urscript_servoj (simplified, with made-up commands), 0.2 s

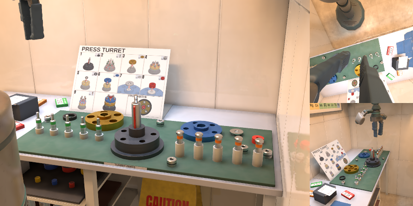R joints -27 21 114 -1 44 45, 456 214 396, 0 -1 -100, 29 96 -1, 31. Torso joints 325. Base. Camera -240 -649 556, 80 50 -34, 53 -85 -1
servoj([-0.4704, 0.3677, 1.9963, -0.0150, 0.7764, 0.7780])
rq_move(167)
set_torso([0.325])
set_base([0.000, 0.000, 0.0000])

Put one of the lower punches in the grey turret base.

servoj([-0.5010, 0.3893, 1.9618, -0.0050, 0.7865, 0.8102])
set_base([0.000, 0.000, 0.0001])
